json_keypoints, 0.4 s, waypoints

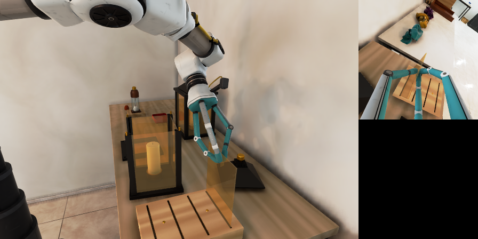R 584 -394 976, -9 -70 -71, -99 13 0, 0, tips 0 -7 199, 4 3 199, -4 3 199. Camera 295 -761 1250, 41 84 -35, 90 -44 -1
{"arm": {"points": [595.4, -310.1, 1060.7, 594.4, -395.4, 975.8, 574.6, -392.8, 975.7], "thumb": [0.0, -7.2, 198.9], "index": [4.1, 3.4, 199.0], "middle": [-4.1, 3.5, 199.1]}}

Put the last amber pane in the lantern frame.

{"arm": {"points": [594.6, -309.6, 1069.6, 614.9, -397.4, 984.4, 553.0, -389.1, 984.0], "thumb": [0.0, 19.9, 186.9], "index": [-26.9, -16.6, 180.1], "middle": [27.0, -15.5, 180.0]}}
